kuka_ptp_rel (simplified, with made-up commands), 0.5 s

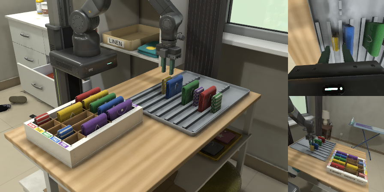R joints -16 45 88 0 46 106, 555 77 122, 0 0 -100, 100 1 0, 34. Torso joints 471. Base. Camera 1324 -944 638, -59 66 -45, 74 67 1

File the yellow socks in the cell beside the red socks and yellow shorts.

PTP_REL {A1 0.03, A2 4.12, A3 0.51, A4 -0.01, A5 -4.66, A6 -0.03}
